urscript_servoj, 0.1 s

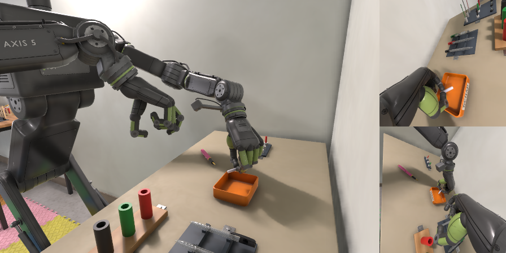R joints 73 40 -77 106 63 -62 22, 500 -75 936, 1 -4 -100, 71 70 -2, 25, tips 17 19 106, 16 75 107, 7 44 74, -10 40 66, -21 39 60. L joints 63 16 -68 49 76 -48 -24, 643 69 814, 0 -1 -100, -67 74 -1, 0, tips 17 -35 106, 19 -52 108, 6 -44 66, -10 -42 59, -22 -41 54. Torso joints 418. Base. Camera 786 -435 1087, -47 84 -27, 88 48 -4
servoj([1.2718, 0.6920, -1.3481, 1.8509, 1.0986, -1.0805, 0.3860]) # right
rq_move(189) # right
set_thumb([0.017, 0.019, 0.106]) # right
set_index([0.016, 0.075, 0.107]) # right
set_middle([0.007, 0.044, 0.074]) # right
set_ring([-0.010, 0.040, 0.066]) # right
set_little([-0.021, 0.039, 0.060]) # right
servoj([1.1055, 0.2764, -1.1791, 0.8561, 1.3340, -0.8455, -0.4255]) # left
rq_move(255) # left
set_thumb([0.017, -0.035, 0.106]) # left
set_index([0.019, -0.052, 0.108]) # left
set_middle([0.006, -0.044, 0.066]) # left
set_ring([-0.010, -0.042, 0.059]) # left
set_little([-0.022, -0.041, 0.054]) # left
set_torso([0.418])
set_base([0.000, 0.000, 0.0000])

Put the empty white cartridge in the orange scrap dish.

set_middle([0.007, 0.044, 0.073]) # right
set_little([-0.021, 0.039, 0.059]) # right
servoj([1.1138, 0.2477, -1.1707, 0.8164, 1.3629, -0.8699, -0.5028]) # left
rq_move(254) # left
set_thumb([0.017, -0.039, 0.105]) # left
set_index([0.019, -0.048, 0.106]) # left
set_base([0.000, 0.000, -0.0002])
